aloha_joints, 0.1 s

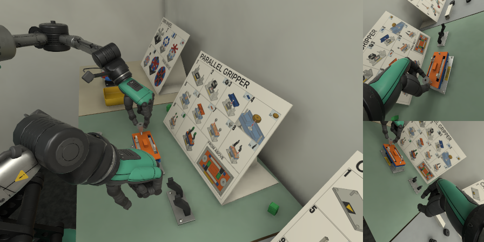R joints -11 83 29 131 85 -65 9, 421 -272 982, 0 0 -100, 87 50 0, 7, tips 15 31 124, 15 63 125, 7 44 74, -10 40 66, -21 39 60. L joints 88 50 -83 116 68 -56 26, 488 54 923, 2 -2 -100, -72 70 -3, 10, tips 15 -29 124, 15 -63 126, 7 -44 63, -10 -42 56, -22 -41 51. Torso joints 226. Base. Camera 406 -577 1342, 27 79 -55, 95 -31 2
[1.528, 0.879, -1.445, 2.031, 1.184, -0.985, 0.448, 0.10, 0.015, -0.029, 0.124, 0.015, -0.063, 0.126, 0.007, -0.044, 0.063, -0.010, -0.042, 0.056, -0.022, -0.041, 0.051, -0.196, 1.442, 0.502, 2.290, 1.488, -1.134, 0.154, 0.08, 0.015, 0.031, 0.124, 0.015, 0.063, 0.125, 0.007, 0.044, 0.074, -0.010, 0.040, 0.066, -0.021, 0.039, 0.060, 0.226, 0.000, 0.000, 0.000]

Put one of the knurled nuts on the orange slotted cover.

[1.518, 0.879, -1.450, 2.028, 1.175, -0.972, 0.440, 0.00, 0.016, -0.041, 0.121, 0.017, -0.050, 0.122, 0.007, -0.044, 0.063, -0.010, -0.041, 0.057, -0.021, -0.041, 0.051, -0.196, 1.442, 0.502, 2.290, 1.488, -1.134, 0.154, 0.07, 0.015, 0.031, 0.124, 0.015, 0.063, 0.125, 0.007, 0.044, 0.074, -0.010, 0.040, 0.066, -0.021, 0.039, 0.060, 0.226, 0.000, 0.000, 0.000]
